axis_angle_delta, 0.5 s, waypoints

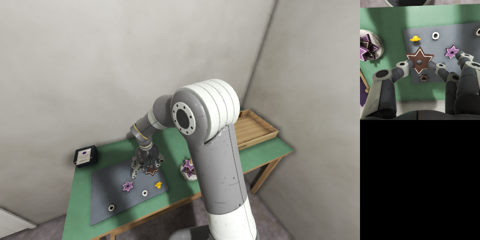R 483 238 166, 1 1 -100, -16 99 0, 35, tips 0 -29 176, 30 94 176, 0 29 179, -30 94 176. Base. Camera 25 144 854, 77 -11 -63, -15 -99 0

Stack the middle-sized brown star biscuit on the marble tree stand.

position: 3.2 -19.3 3.3; rotation: -0.72 0.27 0.64 0.8; gripper: 2.0; thumb: 0.0 1.4 -0.4; index: 0.0 0.0 0.0; middle: 0.0 -2.4 -0.8; ring: 0.0 0.0 0.0
base: 0.0 0.0 0.0
